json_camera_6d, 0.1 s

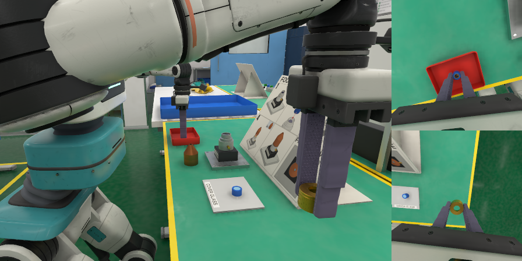R 158 87 328, 1 96 30, 8 29 -95, 39. L -51 14 1032, 1 96 29, 0 29 -96, 24. Base. Camera 1139, -1 -96 -29
{"right": {"position": [0.158, 0.087, 0.328], "rotation": [0.997, -0.036, 0.069, 0.077, 0.294, -0.953], "gripper": 0.039}, "left": {"position": [-0.051, 0.014, 1.032], "rotation": [1.000, -0.011, -0.005, -0.002, 0.292, -0.957], "gripper": 0.024}, "base": [0.000, 0.000, 0.000]}

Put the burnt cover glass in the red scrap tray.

{"right": {"position": [0.158, 0.087, 0.328], "rotation": [0.997, -0.035, 0.069, 0.077, 0.294, -0.953], "gripper": 0.025}, "left": {"position": [-0.051, 0.015, 1.032], "rotation": [1.000, -0.009, -0.005, -0.002, 0.291, -0.957], "gripper": 0.036}, "base": [0.000, 0.000, 0.000]}
